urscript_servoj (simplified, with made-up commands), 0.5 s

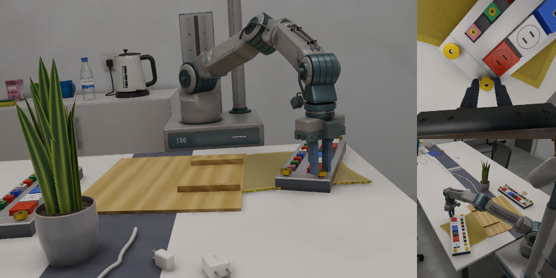R joints -41 65 -36 53 34 71 160, 675 300 53, 0 0 -100, -51 86 0, 27. Torso joints 430. Base. Camera 1643 87 355, -97 -4 -22, -3 100 -7
servoj([-0.7118, 1.1350, -0.6325, 0.9272, 0.5995, 1.2350, 2.7919])
rq_move(193)
set_torso([0.430])
set_base([0.000, 0.000, 0.0000])

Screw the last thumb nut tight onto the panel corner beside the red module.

servoj([-0.7066, 1.1239, -0.6176, 0.9342, 0.5907, 1.2290, 2.7405])
rq_move(178)
set_base([0.000, 0.000, -0.0003])
